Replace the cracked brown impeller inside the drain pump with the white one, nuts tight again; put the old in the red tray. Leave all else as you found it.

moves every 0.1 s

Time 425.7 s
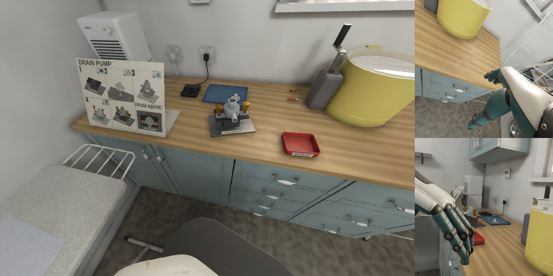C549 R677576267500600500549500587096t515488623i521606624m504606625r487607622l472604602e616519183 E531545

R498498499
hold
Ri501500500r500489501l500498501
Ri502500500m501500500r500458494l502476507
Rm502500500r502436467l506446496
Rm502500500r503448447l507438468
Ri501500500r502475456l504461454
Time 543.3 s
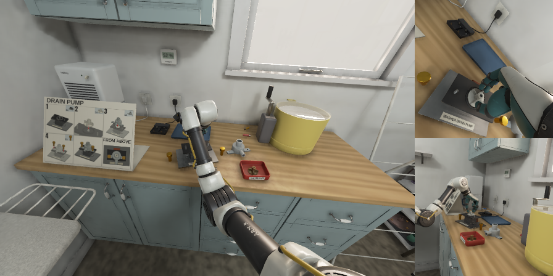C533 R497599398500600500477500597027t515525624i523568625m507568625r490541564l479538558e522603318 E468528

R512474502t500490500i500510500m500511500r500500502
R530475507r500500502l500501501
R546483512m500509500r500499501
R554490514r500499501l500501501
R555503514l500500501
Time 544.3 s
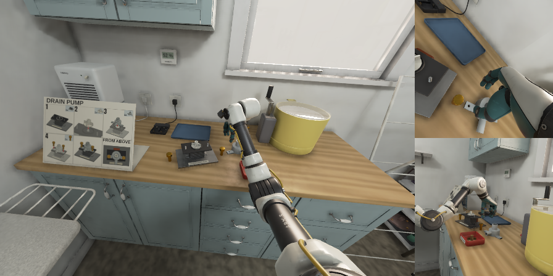C533 R541600411500600500477500597048t515515624i523578625m507579625r490540566l479539560e558598324 E468528

R549500512
R539498509
R525497506
R511497502
hold
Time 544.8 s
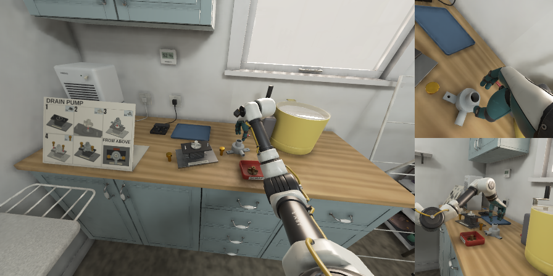C533 R555600416500600500477500597048t515515624i523578625m507579625r490540566l479539560e569593324 E468528

hold
hold
R499508499
R498519500t500506500i500494500m500494500
R498526499t500512500i500488500m500488500
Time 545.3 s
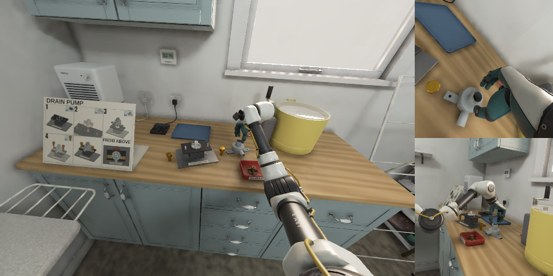C533 R554606416500600500477500597042t515518624i523575625m507576625r490540566l479539560e569594323 E468528

R499524499t500508500i500492500m500492500
R500514498t500505500i500499500m500499500r500500499l500500499
Rt501510498i500497499m499497499r500500497l500500498
Rt501514497i499494498m499495498l501500497
R499498499t501510498i499495499m500495499r500500497
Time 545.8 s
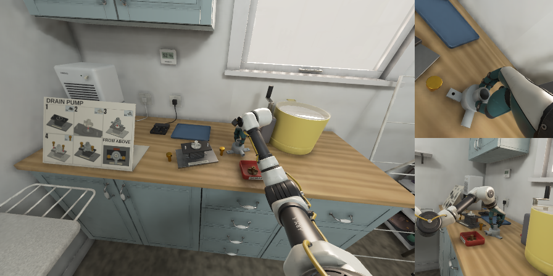C533 R554611416500600500477500597027t515527624i524569625m506570625r490540563l479539557e571597321 E468528

Rt501510498i499493499m500494498r500500497l501501497
hold
Rt501511498r500500497l500500498
Rt501512497r500500497l500500498
Rm500494498l500500498
Rr500501497l500501498
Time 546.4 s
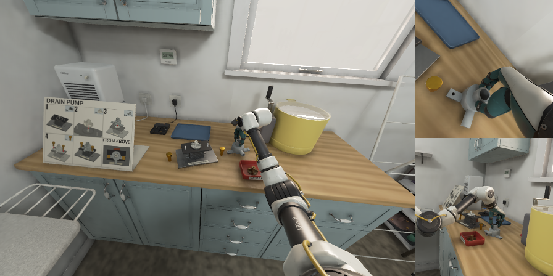C533 R554611416500600500477500597027t515527624i523569625m506569625r491540559l479540553e571597321 E468528

Rt501512497i499493498l500501498
R500492498t501513496m500493498
R499481498r499501499l500501499
R496466497t501514496l500501499
R490455495i499493498r499501499
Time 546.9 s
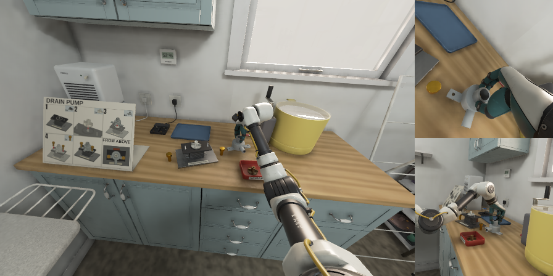C533 R553603416500600500477500597027t515527624i523568625m506569625r490542556l478541551e569595323 E468528

R479451492t501515496i499492498m500493498r500502499
R467456489
R455466486
R449476484
R446480483
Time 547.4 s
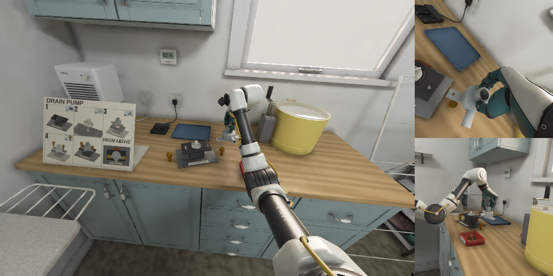C533 R535587410500600500478500597027t515527624i523568625m506569625r490543556l478542551e553591328 E468528

R447478483
R448478483
R447482483
R446491483
R445499483
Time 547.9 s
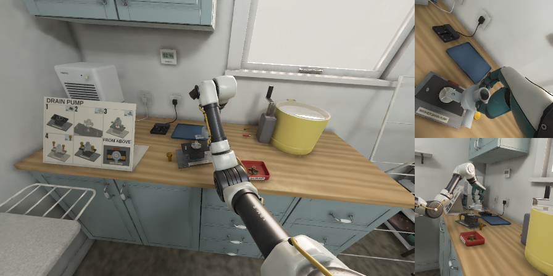C533 R509580402500600500477500597027t515527624i523568625m506569625r490543556l478542551e529590328 E468528

R454507485
R466513488
R482512493
R493506496
hold
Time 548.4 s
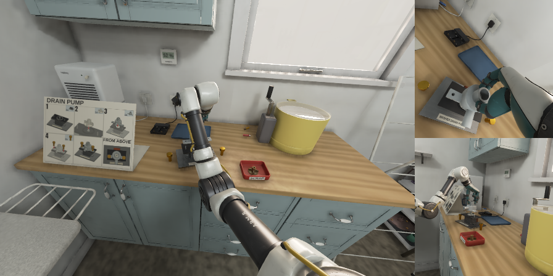C533 R498585398500600500477500597027t515527624i523568625m506569625r490543556l478542551e518593323 E468528

hold
R499498499
hold
R499499498
R500503497500502500500
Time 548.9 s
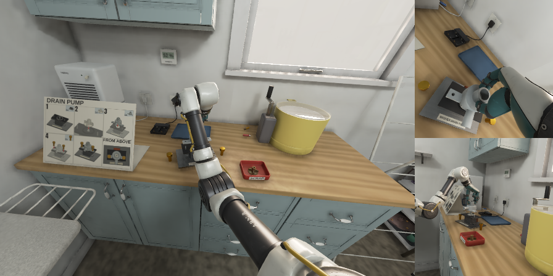C533 R497585398500600500478500597027t515527624i523568625m506569625r490543556l478542551e518593322 E468528

R501507496500504500500
R500509497
R500508498
R500508498
R500507498
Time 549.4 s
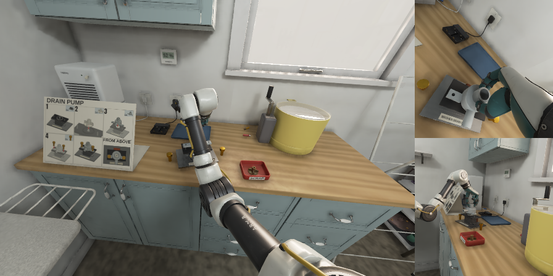C533 R498590398500600500481500598027t515527624i523568625m506569625r490543556l478542551e519597321 E468528

R500505498
R500504499500500499500
R501502499
hold
hold
R502495499
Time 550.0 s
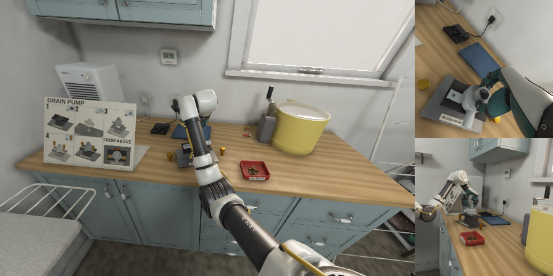C533 R497590398500600501481499598026t516527624i524568625m507569625r490543556l478542551e519598320 E468528

R502489499
R501483499
R499482498
R498486497
hold
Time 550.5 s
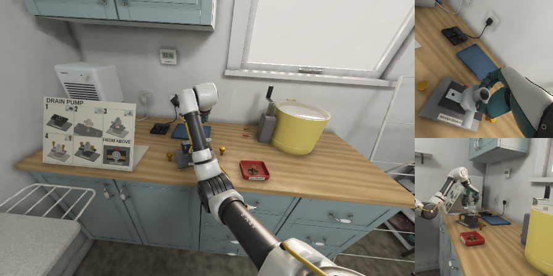C533 R497585398500600500481500598027t515527624i523568625m507569625r490543556l478542551e517594322 E468528

hold
R500498499
hold
hold
R500502498
R500507499
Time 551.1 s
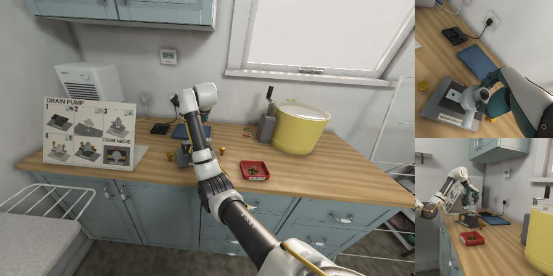C533 R498586398500600500481500598027t515527624i523568625m507569625r490543556l478542551e517594322 E468528

R500510499
R500509499
R500508498
R500507498
R500504498
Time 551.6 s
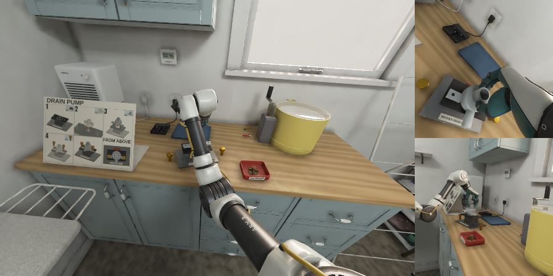C533 R498591398500600500481500598027t515527624i523568625m507569625r490543556l478542551e519597320 E468528

hold
hold
hold
R499502499
R499505499
R499508498
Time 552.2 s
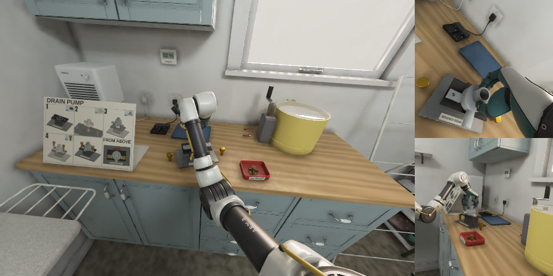C533 R498593398500600500481500598027t515527624i523568625m507569625r490543556l478542551e519599320 E468528

R500506498t501511497i500494499m500494498
Rt500504499i500498499m500498499
Rt500499500i500501500m500501500
R500498499t500497500i499503500m500503500
Rt500495500i499505500m500505500
Rt500490500i500509500m500509500r500498504l500499504
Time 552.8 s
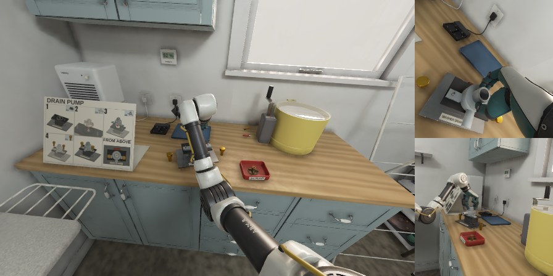C533 R498594398500600500481500598033t515524624i523571625m507572625r490543556l478542551e519600319 E468528

Ri500507500m500506500r500499503l500499503
Rr500498507l501498506
Rr500499504l500500503
Rr500500504l500500503
R500491498r500500502l500500502
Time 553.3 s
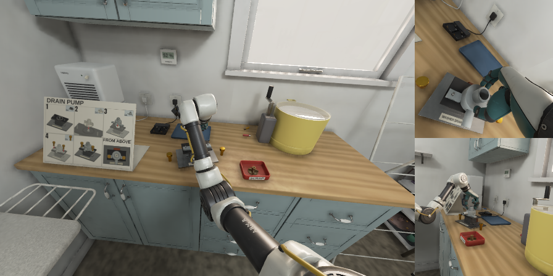C533 R498594398500600500481500598048t515515624i523578625m507578625r490541563l478540557e519600319 E468528

R500480498r500500502
R508471500500497500500t500505500i500496500m500495500r500499503l501499502
R522468503500492500500
R540474506500486500500i500496500
R552484508500481500500t500501500i501500500m499500500
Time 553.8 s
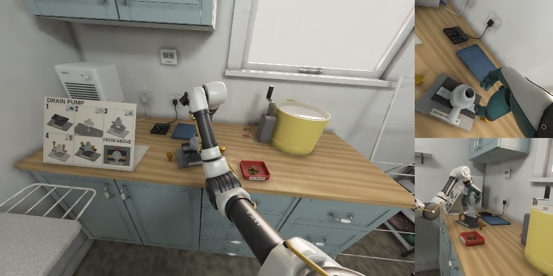C533 R505583400501600500471500596039t515519624i523575625m507574625r490540566l479539559e526593325 E468528

R556498509500480500500t500506500i500497500m499497500r500500499l500500499
R554511508500480501500t500501500i500499500m500499500r500500499l500500501
R544526506500483501500t501507499i499496499m500495499r500500498l500500499
R532539504500488501500t500498500i500500501m500501500r500500501l500500501
R518545502500493500500t500498501i500500501
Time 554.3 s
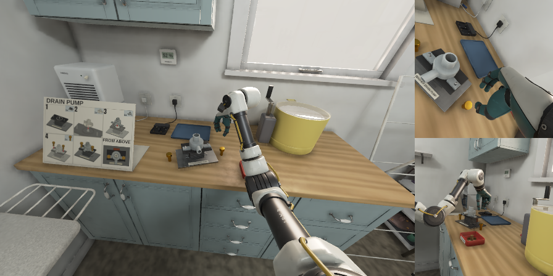C533 R528592404500600500444500583032t515524623i523572625m506570624r490540565l479539559e556595326 E468528

R508539500
R502526499501499500500
hold
R501501499
hold
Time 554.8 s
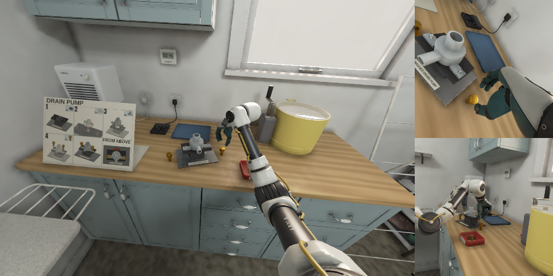C533 R531603404500600500442500581037t515521625i523573626m506573625r490540566l478539560e563600322 E468528

hold
hold
hold
R499508498
R499518498t500506500i500493500m500495501
R499526498m500491501
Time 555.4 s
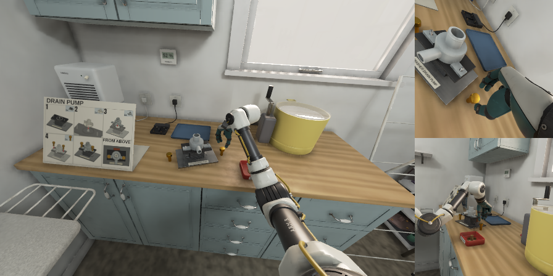C533 R531607404500600500442500582035t515522625i523571626m506572625r490540566l478539560e564601321 E468528

R500524499t500506500i500493500m500495500
R500515499t500505500i500496500m500495500
Rt500503499i500497499m500498499
Rt501508498i500495498m500495498r500500498l501500498
Rt501511497i499493498m500495498r500500497
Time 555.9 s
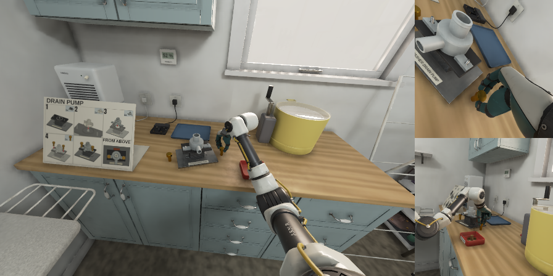C533 R531614405500600500442500582021t515528624i524564625m506564625r490540565l479539559e565604319 E468528

Rt501511497l501500497
Rt501511497r500500497l501500497
Rt501511497i499493498m500495498r500500497
Rt501511497r500500497l500500498
Rr500500497l500500498
Rl500500498
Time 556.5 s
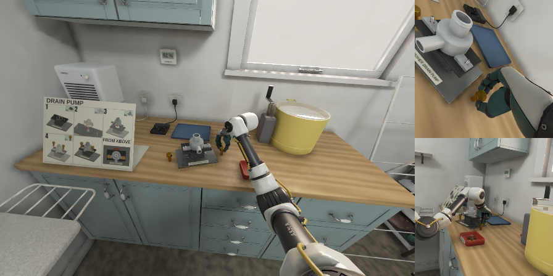C533 R531614405500600500442500582020t515528624i524564625m506564625r490540560l479539554e565604319 E468528

Rt501512497r500500497l500501498
hold
hold
Rr499501498l500501498
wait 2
R500488499r500502499l500501499
R500477499
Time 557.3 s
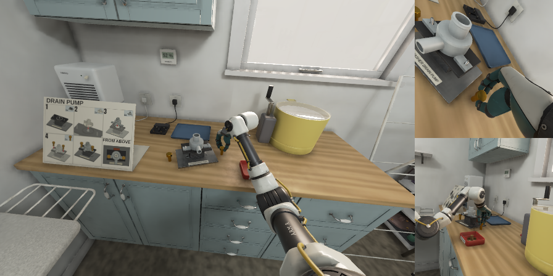C533 R531612405500600500442500582020t515528624i524564625m506564625r490542556l478541551e565604319 E468528

R499463498
R497455497500499500500
R495450497500497500500t501513497i499492498
R492449497500495500500t502515496m500494498
R482455495500489500500i499491498
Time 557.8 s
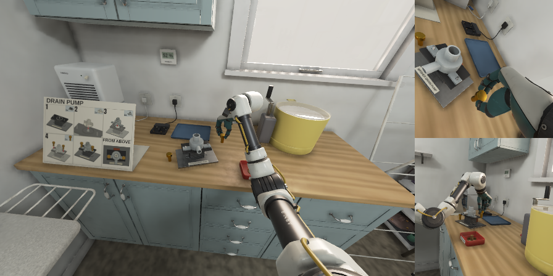C533 R529591404500600500438500579020t515529624i524564626m506564625r490543556l478542551e559595326 E468528

R471465492500483500500
R462481489500477500500
R460495489500475500500
R468507491500480500500
R481512494500488500500
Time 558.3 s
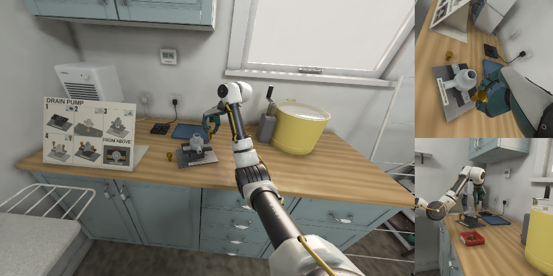C533 R513587400500600500415500553020t515529624i524564626m506564625r490543556l478542551e546589330 E468528

R492509496500495500500
hold
hold
hold
R499505499
R499511499
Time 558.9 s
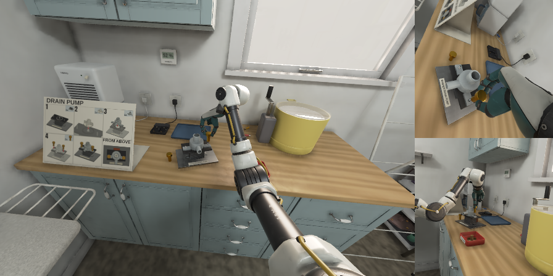C533 R511589400500600500414500551020t515529624i524564626m506564625r490543556l478542551e545590329 E468528

R500514498
R500510498
R500505498
hold
hold
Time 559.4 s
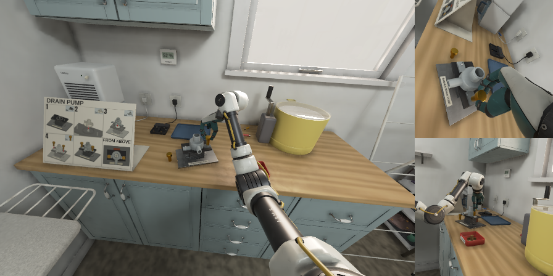C533 R511594400500600500414500551020t515528624i524564626m506564625r490543556l478542551e547593328 E468528

R500500499500524500500t502516496i498490497m500493498
R500500499500549500500t502518495
R500500499500562500500i498490496
R499500499500562500500
R499500499500562499500
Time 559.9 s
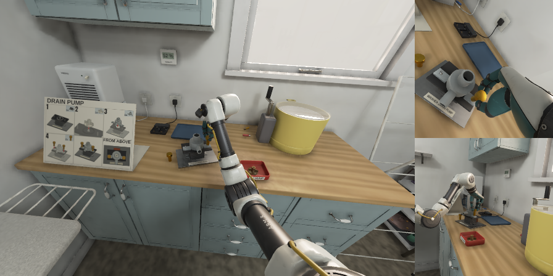C533 R511594400499600500468500595020t515528624i524563625m507563625r490543556l478542551e536601323 E468528

R499500499500561499500
R500500499500562499500
R500500499500564499500t503518495i498492498
R499499499500555499500t502509498i499496499m500497499
R499498499501538499500t500499500i500501500m500501500
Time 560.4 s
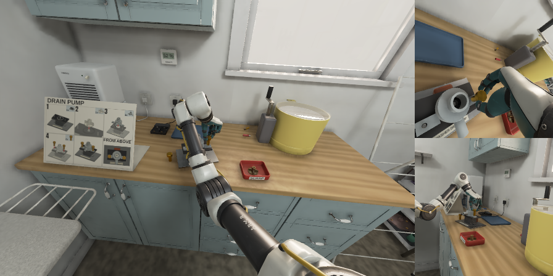C533 R512594400499600500563501577020t515528624i524563625m507563625r490543556l478542551e515595321 E468528

R500498499501505499500t500498500i500502500m500502500
R500499499500469499500t501496500i500505500m500504500
R500498498500445500500m500504500
R500497498500437500500t500497500
R500497498501436500500t500499500i500502500m500503500r500499502l500499501
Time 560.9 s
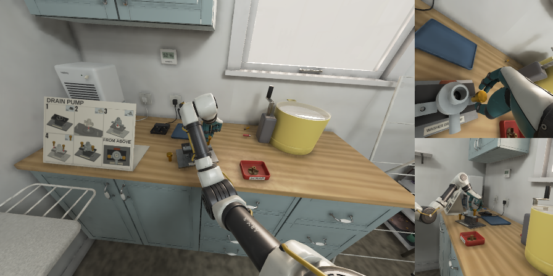C533 R512595400500600500522500598030t515523624i524568625m507568625r490543556l478542551e523600320 E468528

R499497498501438500500t500501500r500497503l501498505
R499497498500439500500t500507500i500496500m500495500r500498510l501497509
R499497498500440500500m500495500
R500497498500443501500t500506500m500495500
R500497498500456502500t500500499i500496500m500496500
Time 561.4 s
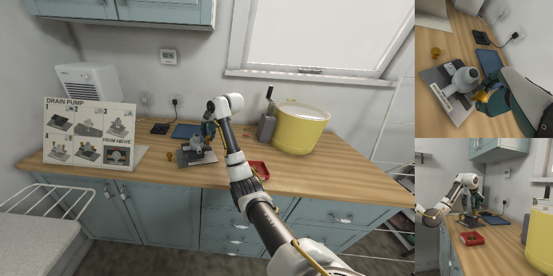C533 R511595400502600500429501570023t515527625i524566625m507565625r490540565l479539559e544597326 E468528

Rt500508498i499497499m500497499l500501499
R499498499500514501500t501514496i499493498m499494497r500500497l501500498
R499497498500545500500t502520494i499491497m499493496l501500497
R499497498500560500500r500500497l501500497
R499497499500562501500r500500497
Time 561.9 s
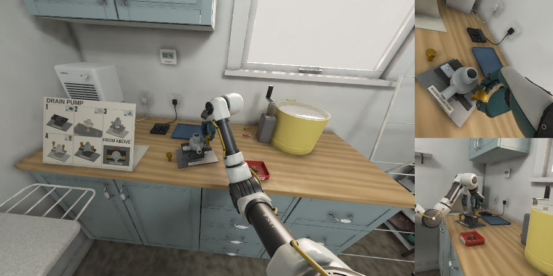C533 R511595400500600500451501587019t514529624i524564625m506563624r490540563l479539557e540600324 E468528

R499497499501561500500r500500497l501500497
R499497499501561499500
R499497499500563499500m500494498r500500497l500500498
R499497500500564499500t503517495l500500498
R499497500501553499500t502508498i499497499m500497499r500500499l500500499
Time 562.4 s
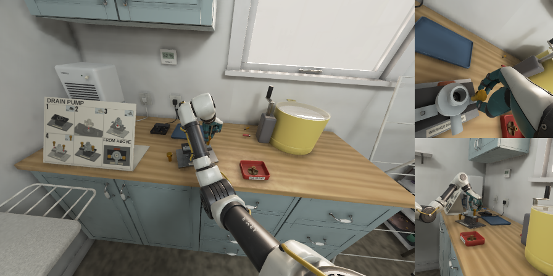C533 R512595400499600499550501586019t513529624i524564625m506563624r490540559l479539553e518597320 E468528

R499497500501535499500t501500500i500501500m500501500r500500502l500500501
R499497500501501499500t501498500i500503500m500503500r500500502
R500497499500466500500t502497500i500505500m500504500
R501498499500444500500
R501497498500437500500l501500500
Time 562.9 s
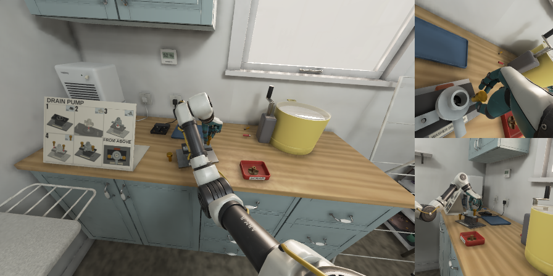C533 R512595400500600500540501592028t514524624i524568625m506567625r491540561l479539554e520599320 E468528

R500497498501437500500t500499500
R499497498501439500500
R499498498500439500500t501505500i500496500m501497500r500500505l500500505
R499498498500439500500
R499497498500444501500m500497500
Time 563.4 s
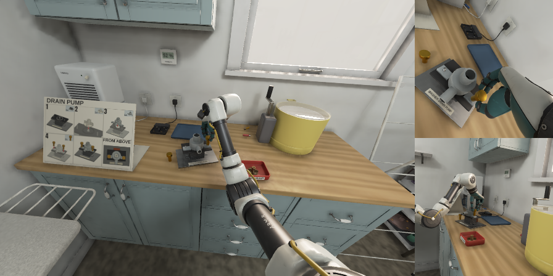C533 R511595400501600500441501581024t515527624i524566625m506565625r491540564l479539558e542599325 E468528

R500497499500459502500t500499500i500496500m500496501
R499497499500482501500t500502499i499500500m500500501
R499498499500518501500t500510498i499497499m500498499r499501499l500500499
R499498498500547500500t501517495i499494498m500496497r500500497l500500497
R499498498500560501500t502519495i499492498m500493497
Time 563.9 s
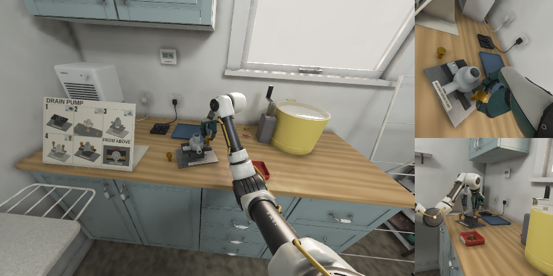C533 R511595400500600500436500577021t514528624i524565625m506563625r490540564l479539558e543598325 E468528

R499497498500561501500t503518495i499492498r500500497
R499497499500561500500t504518495m499493497r500500497l501501498
R499497499500562499500l501501498
R498498499500563499500t505518495r500500497l501501498
R498498499500564499500t504515496i499493498m500495498l500500498
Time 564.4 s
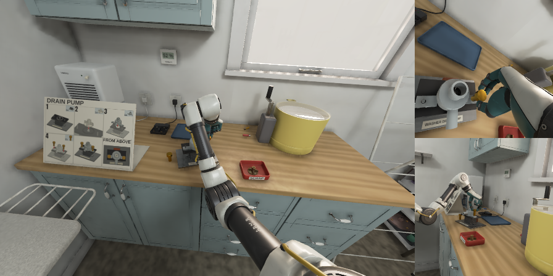C533 R512595400499600499533501595019t513529624i524564625m505562624r490540560l479540555e521600320 E468528

R499497500501552499500t502507499i499497500m500498500r500500499l500499500
R499497500501533499500t500499500i500501500m500501500r500500502l500500501
R499497500501497499500t501497500i500503500m500503500r500500502
R499498499500463500500t502497500i500505500m500504500
R500498499500442500500
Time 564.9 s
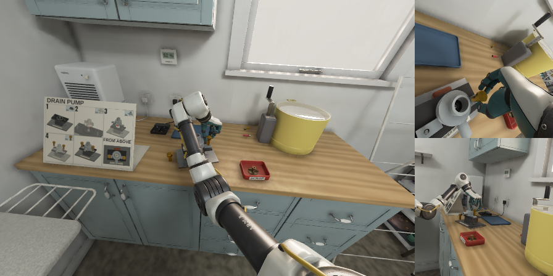C533 R512595400500600500556500583026t513525624i524567625m505565624r491540561l479540555e517596320 E468528

R501497498500437500500i500502500
R500497498501438500500
R500498498501439500500
R499498498500439500500t502506500i500496500m501496500r499500505l500499505
R499497498500440500500
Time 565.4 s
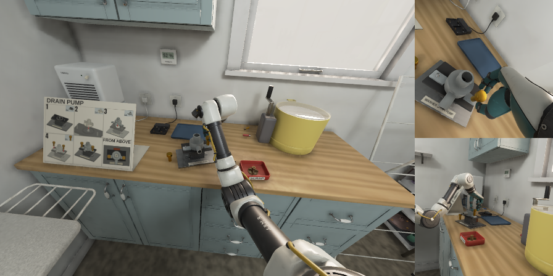C533 R511595400501600500457500590027t514525624i524568625m506566625r490540562l479540556e538601323 E468528

R499497499500445501500i500496500
R500497499500460501500t500499500i500496500m500501500
R500498499499485501500t499506498i499498499m500498499l500500499
R499498498499522501500t500514496i499495498m500495498r500500497l501500497
R500498498500549501500t500513497
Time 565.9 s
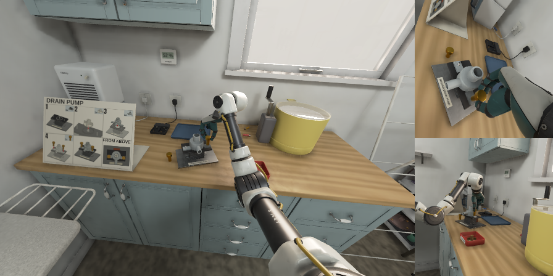C533 R511595400501600500423501564021t515528624i524565625m506564624r490540565l478539559e545596326 E468528

R499498498501560501500t501512497l501501497
R499497499501562500500t503514497i499495499m499495499r500500497l501501497
R499498499500562500500t503516496i499494499m499494498
R499498499500561499500t504518494i499492498m499493497r500500497l500500498
R499498499500563499500t504519494m500493497r500501497l500500498
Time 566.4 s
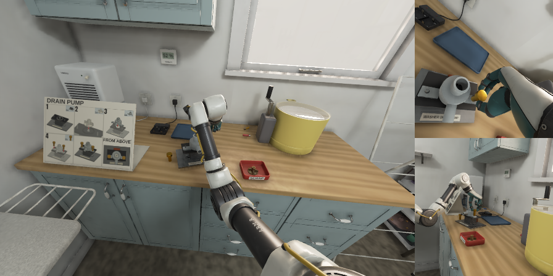C533 R512595400499600500514500599020t514528624i524564625m506563624r490540561l479540555e525601321 E468528

R499498500500563499500t503515496i499494498m500495498r500500498
R499497499500550499500t501506499i499498500m500498500r500500501l501500500
R499497499501530499500t500499500i500501500m500501500l501500501
R500498500500494499500t501497500i500504500m500503500
R500498499500461500500t501496500i500505500m500504500l500500501
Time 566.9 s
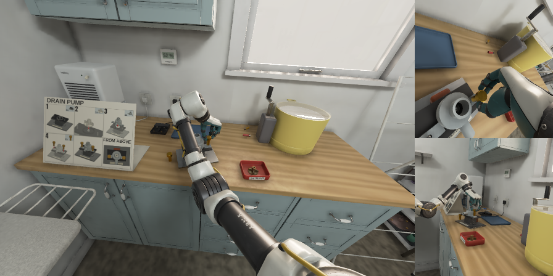C533 R512595400500600500572500569022t512527624i524564625m506564625r490540560l479540554e514594320 E468528

R501498498500441500500t501497500i500504500
R500497498501437500500m500502500
R500497499501437500500t501499500m500502500r500500502l500500502
R499497499500439500500t502502500m501500500r500500505l500499504
R499498498500440500500t502506500i500496500m501496500l500499504
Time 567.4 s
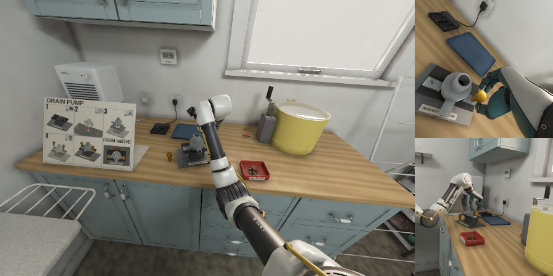C533 R512595400501600500475500597030t514524624i524569625m506568625r490540563l478540557e534601322 E468528

R499498498500439500500t501505500
R500498498500447501500t501500500m500496500
R500497498500462502500t500499500i500496500m500496500
R499497498500478502500t500502499i499500500m499500500
R499497498500490501500t500510498i499497499m500497499r500501499l501500499
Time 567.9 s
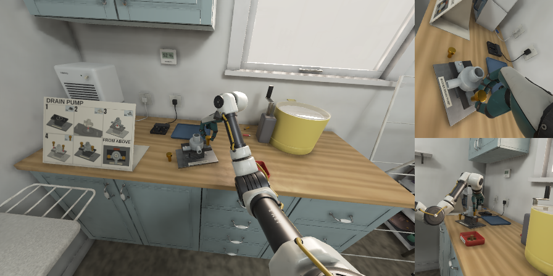C533 R511595400500600501415500553023t515525624i524565625m506563625r490540566l478539559e547594327 E468528

Rt501516496i499495498m500495497r500500497l501501497
Rt501517496i499493498m500493497
Rt501512497i499494499m500494498r500500497
R500498499500503500500r500500497l501500498
R500498499499522500500l500500498
